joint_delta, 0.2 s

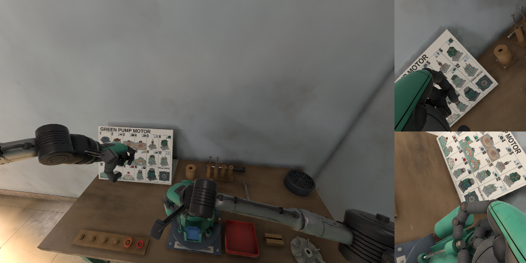R joints 52 23 -80 118 29 -73 45, 333 99 210, 0 -1 -100, 71 71 -1, 1, tips 10 34 106, 28 57 107, 7 45 76, -10 41 69, -21 39 62. L joints 17 99 -24 137 63 -49 48, 388 281 317, 1 -1 -100, -99 15 -1, 21, tips 17 -22 106, 17 -72 107, 7 -43 74, -10 -40 66, -21 -39 60. Torso joints 376. Base. Camera 97 10 692, 82 9 -57, 11 -99 0

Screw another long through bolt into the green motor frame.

R500501501499501502498499t505511496i494489495m500500499r500500500l500500500 L499497501499500498499501t500500500i500500500m500499499r500500499l501500499 B500500500
